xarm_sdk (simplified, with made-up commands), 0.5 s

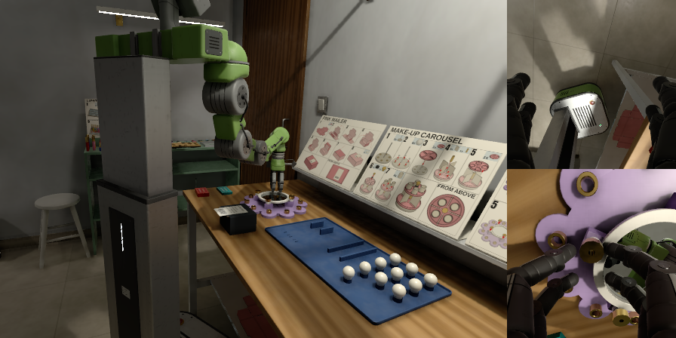R 596 -77 66, 0 0 -100, -77 -64 0, 31, tips 19 -24 146, 18 24 147, -18 23 146, -18 -23 146. L 269 564 151, 0 0 -100, 95 -31 0, 126, tips 18 74 147, 18 -74 147, -18 -74 147, -18 74 147. Base. Camera -663 -861 539, 78 57 -25, 60 -80 4
right.set_servo_cartesian([595.9, -76.9, 66.0, 180.0, 0.0, -50.5])
right.set_gripper_position(209)
right.move_thumb(18.7, -23.5, 146.3)
right.move_index(18.4, 23.5, 147.1)
right.move_middle(-18.4, 23.2, 146.2)
right.move_ring(-18.4, -23.4, 146.4)
left.set_servo_cartesian([269.5, 563.9, 150.5, -179.9, -0.1, 71.9])
left.set_gripper_position(850)
left.move_thumb(18.4, 74.0, 146.6)
left.move_index(18.4, -74.1, 146.5)
left.move_middle(-18.4, -74.1, 146.5)
left.move_ring(-18.4, 74.1, 146.5)
base.move(0.0, 0.0, 0.0)

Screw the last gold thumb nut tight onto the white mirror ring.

right.set_servo_cartesian([589.5, -95.4, 66.0, 179.9, 0.0, 13.0])
right.set_gripper_position(194)
right.move_thumb(18.7, -21.5, 146.3)
right.move_index(18.4, 20.4, 146.6)
right.move_middle(-18.4, 21.3, 146.2)
right.move_ring(-18.4, -20.9, 146.4)
left.set_servo_cartesian([269.3, 563.9, 150.7, -179.8, -0.2, 71.9])
